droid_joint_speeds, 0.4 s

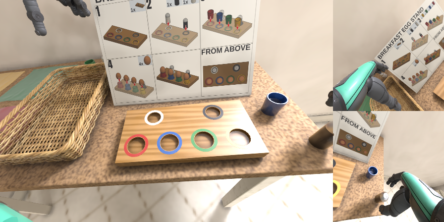R joints 126 72 -80 139 -104 91 -108, 466 -193 886, -1 0 -100, 99 -10 -1, 62, tips 15 8 124, 24 86 126, 6 85 125, -10 40 66, -22 39 60. L joints 147 79 -80 110 93 -98 32, 491 339 1041, 0 0 -100, -100 0 0, 96, tips 15 12 123, 21 -106 124, 4 -106 125, -13 -107 122, -28 -104 102. Torso joints 80. Base. Head 19 28. Camera 245 30 1093, 61 29 -74, 30 -95 -12

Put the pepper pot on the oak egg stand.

[-0.04, 0.12, 0.02, 0.03, 0.02, -0.17, -0.25, 0.35, 0.000, 0.000, 0.000, 0.000, 0.000, 0.000, 0.000, 0.000, 0.000, 0.000, 0.000, 0.000, 0.000, 0.000, 0.000, 0.00, 0.00, 0.00, 0.00, 0.00, 0.00, 0.00, 0.00, 0.000, 0.000, 0.000, 0.000, 0.000, 0.000, 0.000, 0.000, 0.000, 0.000, 0.000, 0.000, 0.000, 0.000, 0.000, 0.000, 0.000, 0.000, 0.000, 0.00, 0.00]
